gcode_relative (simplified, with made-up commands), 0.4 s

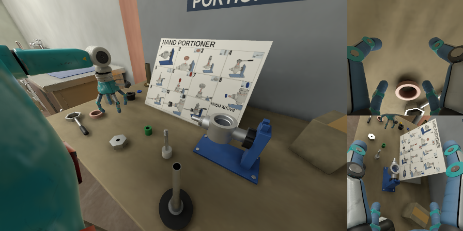R 333 -82 1408, 17 83 -53, 94 -29 -16, 126, tips 0 -73 123, 72 0 123, 0 72 123, -72 0 123. L 287 598 957, -1 0 -100, -3 -100 0, 89, tips 0 52 124, 51 0 123, 0 -51 123, -51 0 123. Base. Head 44 35. Camera 139 62 1240, 58 57 -58, 70 -72 0

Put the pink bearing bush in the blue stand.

T2 G91 G1 X-37.9 Y35.6 Z3.7 A2.3 B-2.0 C15.5 S89.1
